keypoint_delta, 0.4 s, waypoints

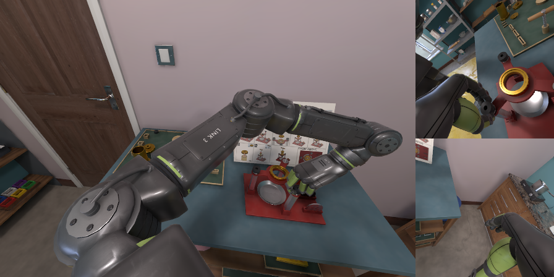R 495 323 -61, 0 100 0, 78 0 63, 96, tips 15 -12 123, 21 106 124, 4 106 125, -13 107 122, -28 104 102. L 277 420 288, 0 100 -2, 100 1 10, 18, tips 16 -29 124, 24 -61 125, 6 -63 125, -10 -43 56, -22 -42 51. Base. Head 51 38. Camera 574, 0 62 79, 100 0 0

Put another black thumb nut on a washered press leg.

R500500500 L500500500485501501515501507t500483495i498509497m500508497r500500500l501501501 B500500500
